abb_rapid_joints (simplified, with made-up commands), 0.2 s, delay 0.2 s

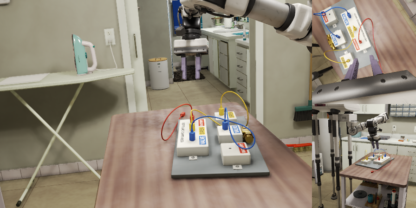R joints -13 114 91 113 73 99 13, 579 -250 187, 12 31 -94, 93 -36 0, 33. Torso joints 559. Base. Camera 762 861 420, -5 -96 -27, -99 8 -9
MoveAbsJ [-12.7,113.8,91.3,112.8,72.7,99.0,13.0], v10, fine, tool0;
g_MoveTo 33.4;
Set_torso [558.8];
Set_base [0.0,0.0,0.0];

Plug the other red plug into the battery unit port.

MoveAbsJ [-10.2,107.3,86.0,102.4,72.7,91.2,22.5], v300, fine, tool0;
